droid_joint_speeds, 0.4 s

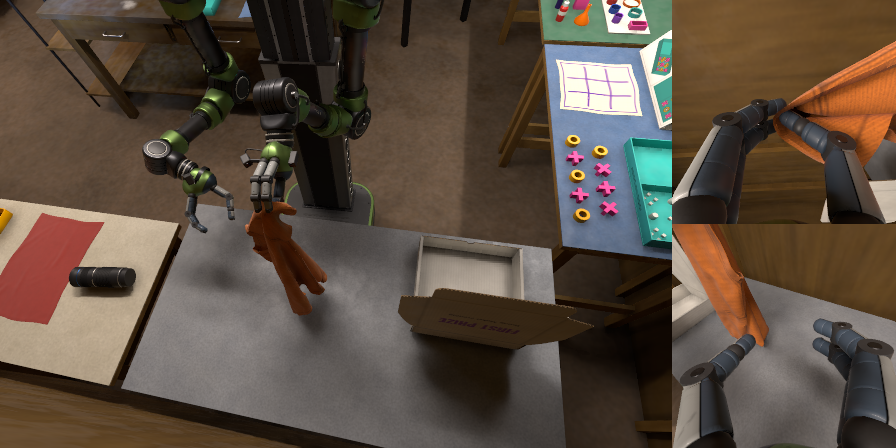R joints 16 -15 118 72 -97 29, 480 -127 1079, 75 50 -43, 55 -83 -1, 64, tips 0 -41 146, 12 40 147, -12 40 147. L joints -29 3 142 -28 -100 8, 558 96 1321, 100 0 0, 0 17 -99, 0, tips 0 4 141, 12 -6 144, -12 -5 144. Torso joints 763. Base. Camera 900 345 1943, -45 -15 -88, -15 98 -9

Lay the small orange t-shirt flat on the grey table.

[0.08, -0.21, -0.12, 0.16, 0.04, -0.49, 0.52, 0.000, 0.003, 0.000, 0.000, -0.002, 0.000, 0.000, -0.002, 0.000, 0.00, 0.00, -0.01, 0.00, 0.00, 0.00, 1.00, 0.000, 0.000, 0.000, 0.000, 0.000, 0.000, 0.000, 0.000, 0.000, 0.000, 0.000, 0.000, 0.000]
